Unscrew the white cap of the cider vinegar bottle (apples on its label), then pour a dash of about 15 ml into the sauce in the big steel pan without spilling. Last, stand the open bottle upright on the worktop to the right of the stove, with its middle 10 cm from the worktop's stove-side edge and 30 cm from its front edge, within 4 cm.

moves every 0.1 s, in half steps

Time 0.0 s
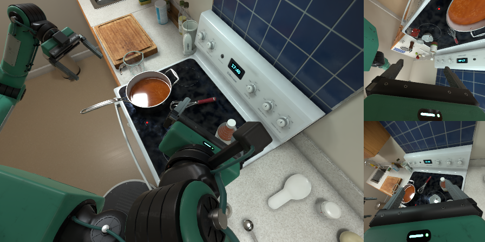C563 R512577290529554579581530450110e537599181 L414611361569559458548505588110e311640362

R497498497 L497498499
R500498500
R510502509502502499500e501498502
R528508526503504497500e497492499
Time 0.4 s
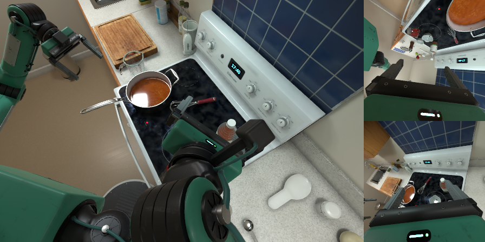C563 R514577291530553580581530450110e537599181 L414611361569559458548505588110e311640362

R551516542505506496500e494490496
R572526553504508494500e492484494
R588540558504510488500e492482494
R600554556503510484500e491480493
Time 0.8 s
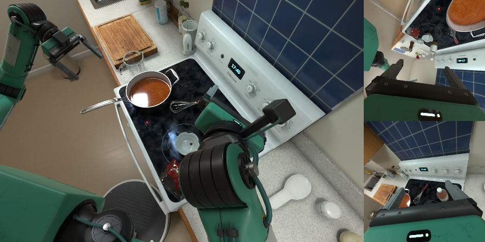C563 R531584303538549579579527445110e536596180 L414611361569559458548505588110e311640362

R606568548502508480500e489480493
R606582535498506477500e489482493
R597588521494502477500e489480493
R584590509492500477500e490480495 L497498497
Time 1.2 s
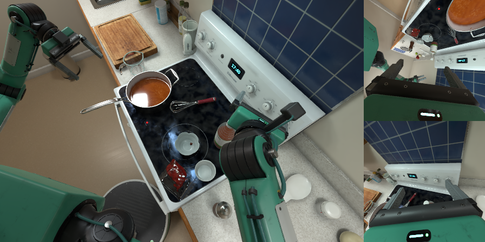C563 R553602311547545576581513442110e533591178 L414611361569559458548505588110e311640362

R567584498491498480500e492484496
R548572492490496484500e495488498
R531550491492496488500e498492501
R514528493495498493500e501498502
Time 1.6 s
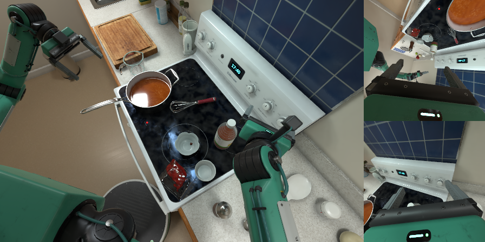C563 R563615310550544575583501444110e531588177 L414611361569559458548505588110e311640362

Re501500504
R499500496
hold
R497498499
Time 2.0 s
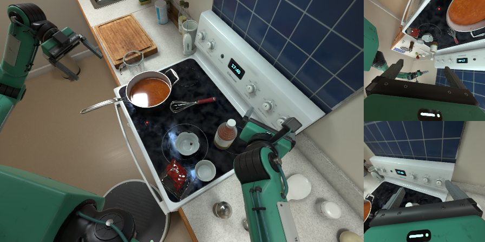C563 R564616310550544575583500444110e531588176 L414611361569559458548505588110e311640362

R497496499
R497488499e504494505 L497490499e500492500
R497476499e503480503 L497478499e500480500
R495464498e503468503 L495464498e502466499
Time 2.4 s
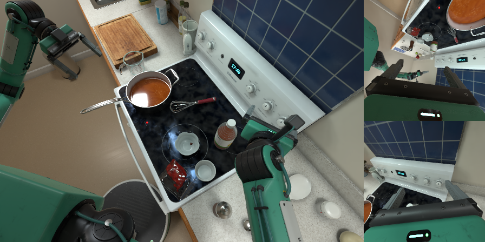C563 R564613310550544575583500444110e531586176 L414608361569559458548505588110e311638362

R495452498e503460503 L495454498e503458501
R497448497e503458503 L497450497e504454501
R497448499e503456503 L497448499e505452502
R497452499e504458505 L497452499e503456501
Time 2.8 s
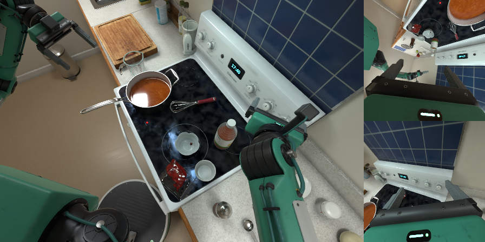C563 R564603310550544574583500444110e531577176 L414598361569559458548505588110e311629363

R497456499e503460503 L497456499e502458499
R495456498e503462503 L497458497e500460500
R495458498e503464503 L497460497e500462500
R497460497e504464505 L495460498e502464499
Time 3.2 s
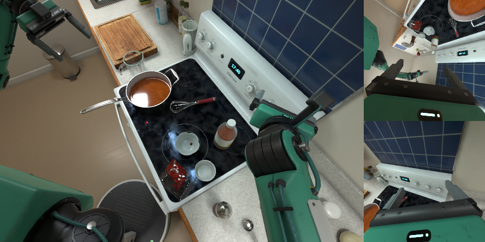C563 R563595310550544574583500444110e531568176 L414590361569559458548505588110e311620363

R497458499e504462505 L496458499e502460499
R497458499e506462504 L497460499e500462500
R496456499e504460505 L497458499e500460500
R495458498e504462505 L497460497e502462499
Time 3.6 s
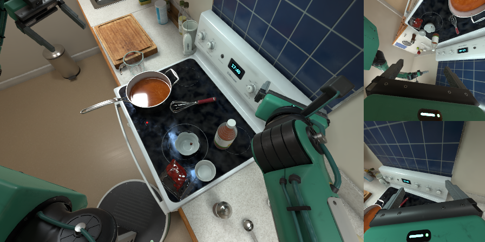C563 R564586310550544575583500444110e531559176 L414582361569559458548505588110e311611363

R497464497e506464504 L495464498e499464498
R497474499e506470504 L497474497e497472497
R497486499e506486504
hold
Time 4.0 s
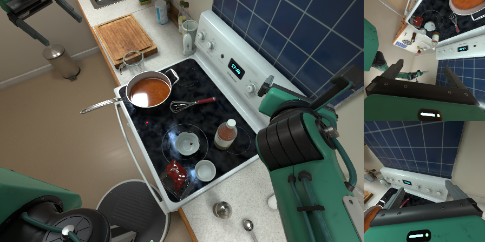C563 R564581310550544575583500444110e531553176 L414576361569559458548505588110e311605362

hold
hold
hold
R488518496
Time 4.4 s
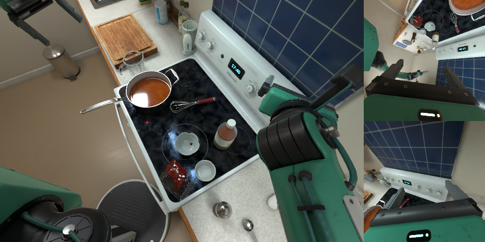C563 R564582310550544574583500444110e531553176 L414577361569559458548505588110e311605362

R477542495501498497500
R470568494
R466584493504498499500
R462592494e520548508
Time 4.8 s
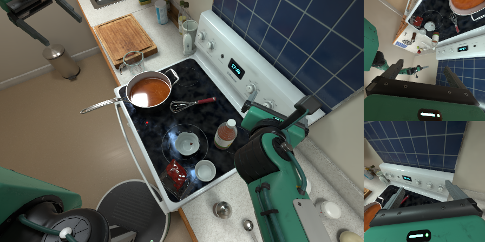C563 R558598309550542576584500445110e532557176 L414577361569559458548505588110e311605362

R460594495504500499500
R460594495503500497500
R460594495
R461592492501498497500
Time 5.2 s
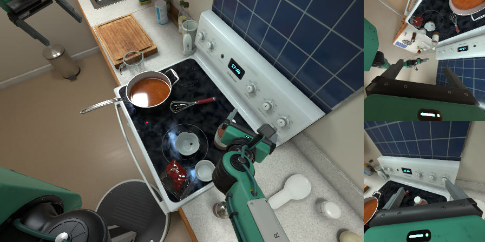C563 R550619308550540577584500445110e537566179 L414577361569559458548505588110e311605362

R461592492
R461594492504498499500e528540537
R464594494
R464592494504500499500
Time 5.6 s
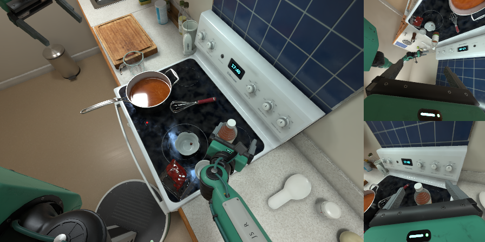C563 R543639307550538578584500446110e542574186 L414576361569559458548505588110e311605362

R462594494501500497500
R462594494501498497500 L496498499
R462594494502498499500
R464588494502500499500
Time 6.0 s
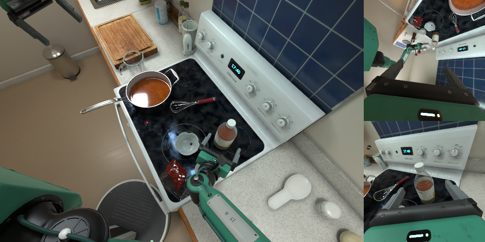C563 R536660306550536579585500447110e549582201 L414576361569559458548505588110e311605362

R468580492502500499500
R475564494502500499500
R480546497502500499500
R486524496
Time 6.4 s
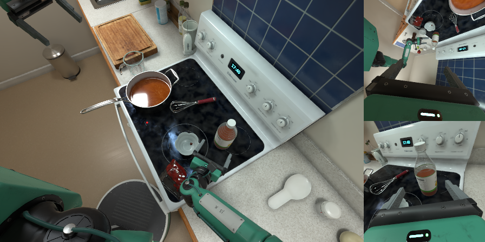C563 R531673306550534580585500447110e551592212 L414576361569559458548505588110e311605362

hold
hold
hold
hold
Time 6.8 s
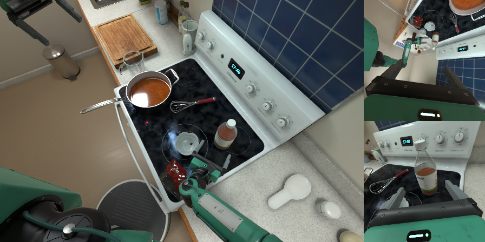C563 R531673305550534580585500447110e551593213 L414576361569559458548505588110e310605362

hold
R497494499
hold
hold
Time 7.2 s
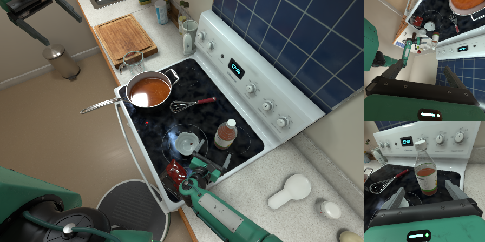C563 R531673306550534580585500447110e551592213 L414576361569559458548505588110e311605362

hold
R512502515 L497498497531526480460
R528506532499500498500 L497498497561554464460
R541508551 L497500499573564455460
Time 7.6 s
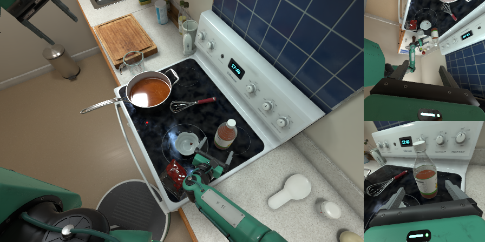C563 R535674310550534579585499447110e552593214 L414576361569559458566472570072e313607362

R550510563 L498500501575564454477
R548510570 L497498499575564454500
R543510568e505514543 L497496497575564454500
R531506551e504510535 L497498497575564454500
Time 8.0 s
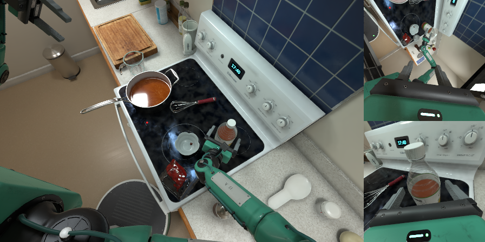C563 R546676325550534580585500447110e552596221 L414576361570559459567426507059e318612362

R517502530e502506525 L497498497570560458500
R506500511 L496498495544538474500
L496498495518514491500
L495498498504502499500
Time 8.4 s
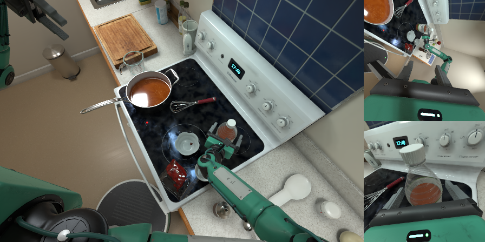C563 R548677328550534579585500447110e553597223 L415577361569559459552419472059e321615361

R497498497500500500460
R497498499500500500460
R497498499500500500460
R497496499500500500460
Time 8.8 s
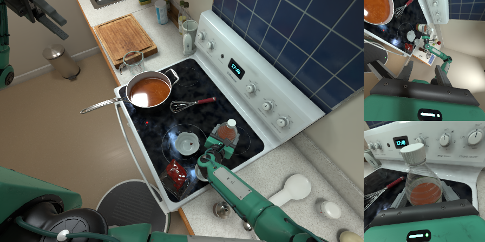C563 R547677328550534579585500447083e553597223 L414576361569559459552419472059e321614361

R497498499500500500490
R497498499500500500490
R497498499500500500490
hold
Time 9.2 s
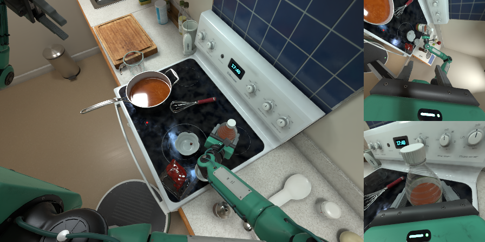C563 R547677328550534579585499447083e553597223 L414576361569559459552419472059e321614362

hold
hold
hold
hold
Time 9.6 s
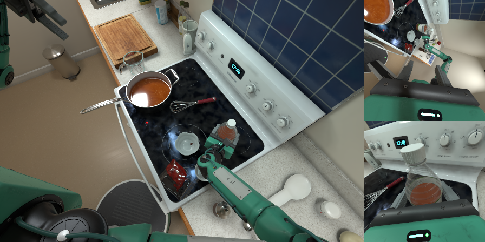C563 R547677328550534579585499447083e553597223 L414576361569559459552419472059e321614362

hold
L494498496
L492498496
hold
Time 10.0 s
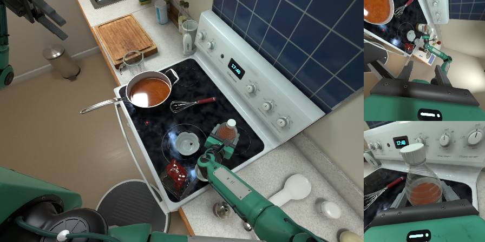C563 R547677328550534579585499447083e553597223 L414576361569559459552419472059e320614361

hold
hold
R497474499 L511510494511508500500
R497448499 L524524489520514503500
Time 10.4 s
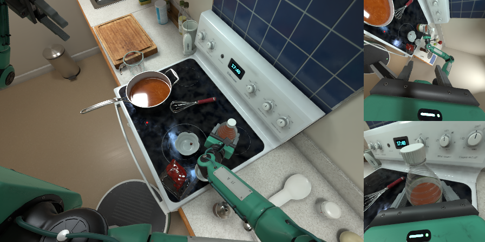C563 R547674328550535579585500447083e553596222 L416578361568561459551421466059e321614362

R498418501 L537536485527514510500
R489402500 L545544482529514515500
R466404506503496497500 L548548481528514518500e534466511
R441426514504492499500 L549548483526514520500e530458513
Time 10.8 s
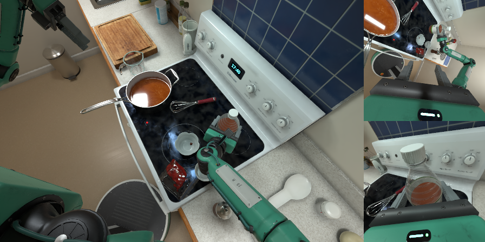C563 R543657328549535580586499448083e552590214 L427588357556576466555436447059e328610364

R418458525502488499500 L546550486526514520500
R405480531502486499500 L548550485526514519500
R398494530502486499500 L550548485524514519500e545460507
R397496528500486500500 L550546485524516521500e545448507
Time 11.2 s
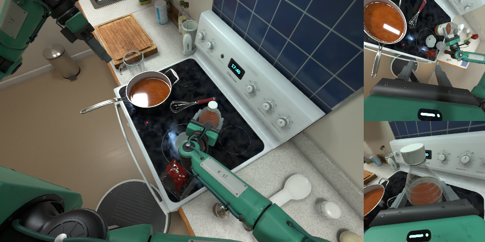C563 R526653334542534584590499455083e553593222 L436598355542587474557453432059e337602365

R397496526500486500500 L547544483524516521500
R397496526502486499500e498532579 L548546481523516522500e561458498
R397498528502486499500e494532585 L553546481521518522500e566448496
R398496530503486501500 L556544485521518522500e579454489
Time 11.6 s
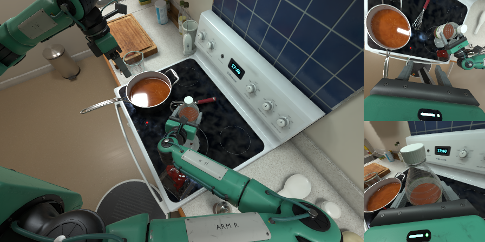C563 R502654341533534588594499466083e552600238 L450609352521597486552477418059e350592366

R397496528501486502500 L563542480520518521500
R399496525500486500500 L570538475517520519500
R402496524500486500500 L570532475515522518500e593460469
R410496521502488499500 L562528478514524514500e584456468
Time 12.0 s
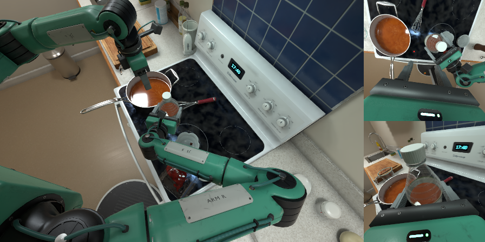C563 R482654347524534591597500475083e548608255 L465618348505600496541494409059e370585361

R428496517502490499500 L549520483510520511500e567470468
R445496513500494500500e482516546 L536514487507514508500
R470496506500496500500 L516506492504508505500
R488490502 L505496496
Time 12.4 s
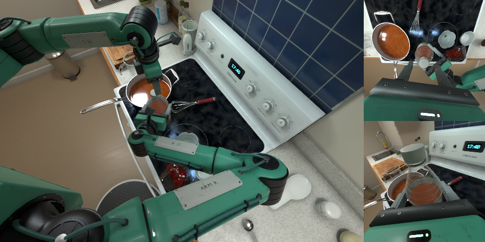C563 R473654350520534592598499479083e544612266 L472620346499600499532500405059e381579355

hold
L497498497501500497500
hold
hold
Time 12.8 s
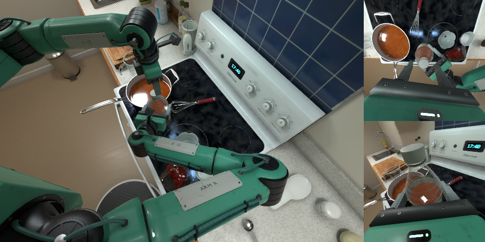C563 R473654350520534592598499479083e544612266 L472621346500600500532500405059e381580356

L490514497500500500488
L485532495
L486542496
L490542497
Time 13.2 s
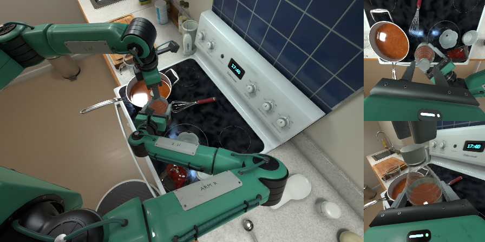C563 R473654350520534592598499479083e544612265 L471627346500600500532500405047e379583356

L492536496
L494526496
L497512497
R497496497
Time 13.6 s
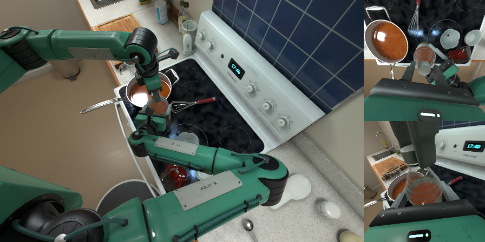C563 R473654350520534592598499479083e544612265 L470633345500600500532500405047e378586357

hold
L497496497500500500460
L497498499500500500460
L496498499499500498465
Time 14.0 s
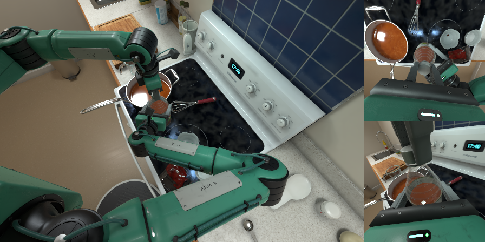C563 R473654350520534592598499479083e544612265 L470633345500600500532500405032e379586357

hold
L495498498500496500500
L497498497502478499500e503510497
L499496496502456499500
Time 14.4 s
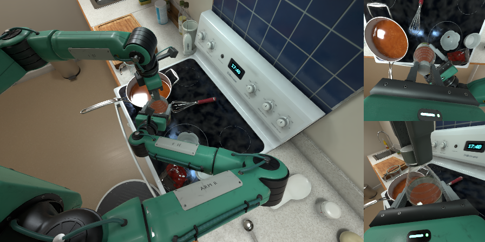C563 R473654350519534592598499480083e544611265 L470632345500600500541500409032e378587357

L497498497499428498500
L497500499499406498500
R496496499500504500500 L496498499499396498500
L497496499501396496500
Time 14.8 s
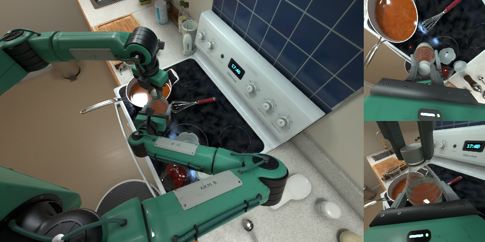C563 R473654350520534592598500479083e543611266 L470633346499600500585501447032e379588356

L497496497501396496500
L499496496501396496500
L500498494501396496500
L501498496501396496500
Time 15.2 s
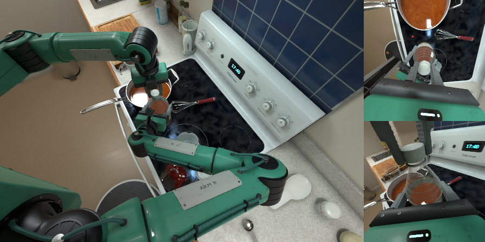C563 R473654350521533592598500478083e543612266 L470632345499600500596501530032e379589356

L499498496501398496500
L499498498501398496500
L499498498501396496500
L501496497502396495500e503520497
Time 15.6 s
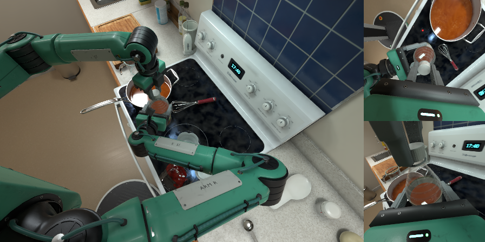C563 R473654350521534592598500478083e543611266 L470632345498600499549502587032e379590356

L501496497502396495500e500502500
L501498497502396495500e495484504
L500494500502396495500
L499496498502396495500
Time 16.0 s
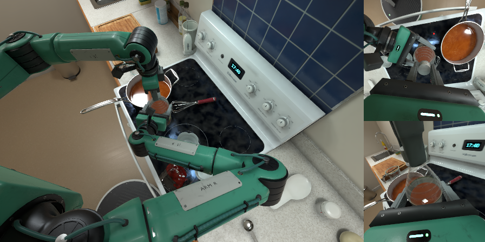C563 R473654350521534592598501478083e544612265 L470632345499600498475501597032e379590356

L500496500503396497500
L500498500503396497500
L500496500503396497500
R494494494 L500496500503396497500
